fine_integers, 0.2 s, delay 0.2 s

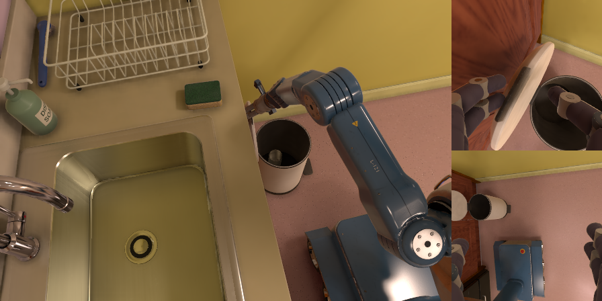R 517 -397 1107, 26 25 -93, -2 -96 -26, 126, tips 0 -75 146, 12 74 147, -12 74 147. L 677 388 619, 41 26 -87, 32 -94 -13, 46, tips 0 32 145, 12 -31 146, -12 -32 146. Camera 15 573 1641, 46 -4 -89, -22 -97 -7
51653,-39727,110650,-28521,788,-3795,12610,0,-7488,14559,1151,7362,14675,-1152,7362,14675,67655,38794,61923,-28262,-4286,-6803,4623,0,3233,14509,1151,-3051,14633,-1151,-3151,14643

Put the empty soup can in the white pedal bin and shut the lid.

51670,-39780,110645,-28510,807,-3807,12610,0,-7487,14560,1152,7360,14675,-1152,7360,14675,67422,34235,61232,-28466,-1741,-6531,4587,0,3244,14506,1152,-3080,14637,-1152,-3054,14642
